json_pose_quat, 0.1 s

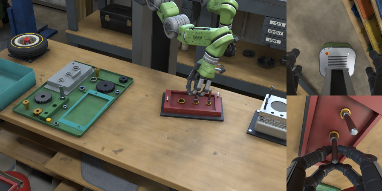R 619 -320 85, -8 -36 -93, 97 -24 1, 5, tips 18 -9 145, 18 11 146, -18 6 146, -18 -4 146. L 386 47 31, 0 0 -100, 0 -100 0, 126, tips 18 74 147, 18 -74 147, -18 -74 147, -18 74 147. Base. Camera 1546 -1172 984, -67 44 -60, 54 84 2
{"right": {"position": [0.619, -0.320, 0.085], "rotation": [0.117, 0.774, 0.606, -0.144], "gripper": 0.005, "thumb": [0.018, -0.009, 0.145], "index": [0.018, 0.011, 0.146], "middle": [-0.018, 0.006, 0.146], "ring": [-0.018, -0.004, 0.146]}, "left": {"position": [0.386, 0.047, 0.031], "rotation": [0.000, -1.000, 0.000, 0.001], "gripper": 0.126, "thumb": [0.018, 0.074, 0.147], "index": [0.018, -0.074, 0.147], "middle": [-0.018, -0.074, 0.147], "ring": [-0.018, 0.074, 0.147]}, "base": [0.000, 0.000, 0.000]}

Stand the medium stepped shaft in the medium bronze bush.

{"right": {"position": [0.619, -0.320, 0.084], "gripper": 0.000, "thumb": [0.018, -0.010, 0.145], "index": [0.018, 0.012, 0.146], "middle": [-0.018, 0.007, 0.146], "ring": [-0.018, -0.005, 0.146]}, "left": {"rotation": [0.000, -1.000, 0.000, 0.000]}}
